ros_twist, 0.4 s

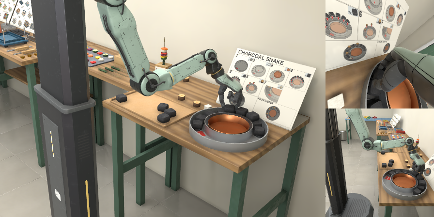R 665 -101 65, 0 -1 -100, 65 -76 0, 26, tips 20 26 148, 19 87 150, 8 54 75, -13 52 68. Base. Camera -647 -1196 836, 57 70 -43, 78 -63 3

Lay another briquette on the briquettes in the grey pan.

twist: {linear: {x: 0.000, y: 0.000, z: -0.006}, angular: {x: 0.00, y: 0.00, z: 0.00}}
gripper: {position: 0.029}
thumb: {thumb_x: -0.003, thumb_y: -0.043, thumb_z: 0.008}
index: {index_x: -0.006, index_y: 0.045, index_z: 0.008}
middle: {middle_x: 0.000, middle_y: 0.000, middle_z: 0.000}
ring: {ring_x: 0.000, ring_y: 0.000, ring_z: 0.000}
cmd_vel: {linear: {x: 0.000, y: 0.000}, angular: {z: 0.000}}
